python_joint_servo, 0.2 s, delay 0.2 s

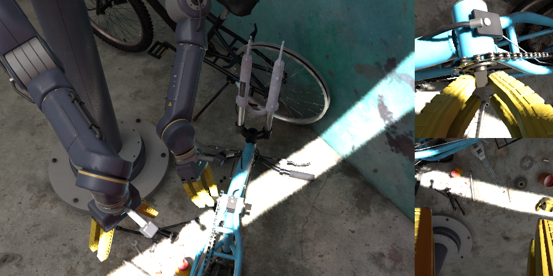R joints 42 -7 10 56 28 -119 28, 702 -202 738, 0 0 -100, 15 -99 0, 110. L joints 41 5 -90 43 21 -48 -46, 662 63 530, 59 4 -81, 51 -79 34, 11. Camera 1131 -298 1597, -49 37 -79, 60 80 0
right.servo_j([0.731, -0.129, 0.166, 0.972, 0.497, -2.079, 0.495])
right.gripper.move(0.110)
left.servo_j([0.719, 0.083, -1.570, 0.756, 0.359, -0.831, -0.803])
left.gripper.move(0.011)

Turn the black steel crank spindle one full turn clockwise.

right.servo_j([0.731, -0.129, 0.166, 0.971, 0.497, -2.078, 0.495])
left.servo_j([0.773, -0.087, -1.601, 0.476, 0.694, -0.995, -1.250])
left.gripper.move(0.025)
